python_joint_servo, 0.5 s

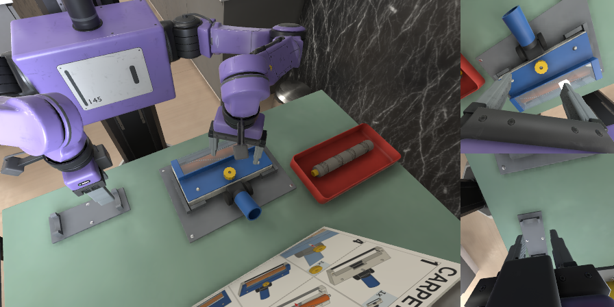R joints 136 34 64 111 96 97 125, 416 -93 121, 0 0 -100, 100 3 0, 47. L joints 100 52 102 107 -26 -136 -110, 464 202 132, 0 0 -100, -62 -78 0, 90. Torso joints 597. Base. Camera 728 26 599, -48 29 -83, 46 89 5
right.servo_j([2.372, 0.588, 1.122, 1.941, 1.681, 1.692, 2.174])
right.gripper.move(0.047)
left.servo_j([1.754, 0.903, 1.778, 1.860, -0.458, -2.381, -1.916])
left.gripper.move(0.090)
torso.move(0.597)
base.move(0.000, 0.000, 0.000)

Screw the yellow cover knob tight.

right.servo_j([2.372, 0.590, 1.121, 1.941, 1.681, 1.692, 2.173])
left.servo_j([1.979, 1.210, 1.636, 1.977, -0.284, -2.477, -1.648])
left.gripper.move(0.094)
